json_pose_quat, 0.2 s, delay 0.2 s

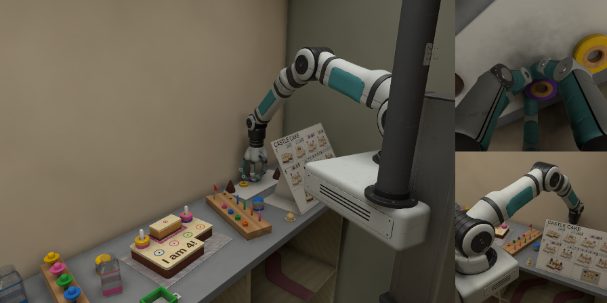R 724 42 882, 0 0 -100, 90 43 0, 37, tips 0 -6 146, 11 -4 145, 23 31 146, -21 29 146, -11 -3 146. Camera -439 674 1441, 87 -37 -31, -40 -92 -1
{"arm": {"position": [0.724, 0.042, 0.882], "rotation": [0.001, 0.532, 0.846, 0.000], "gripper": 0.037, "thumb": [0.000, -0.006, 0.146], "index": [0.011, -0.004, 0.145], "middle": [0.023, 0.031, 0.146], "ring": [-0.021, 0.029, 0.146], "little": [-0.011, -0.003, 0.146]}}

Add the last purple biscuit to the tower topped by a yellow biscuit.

{"arm": {"position": [0.722, 0.046, 0.900], "rotation": [0.000, 0.532, 0.846, 0.001], "gripper": 0.023, "thumb": [0.000, 0.002, 0.141], "index": [0.002, 0.000, 0.140], "middle": [0.014, 0.021, 0.142], "ring": [-0.014, 0.019, 0.142], "little": [0.001, 0.000, 0.139]}}
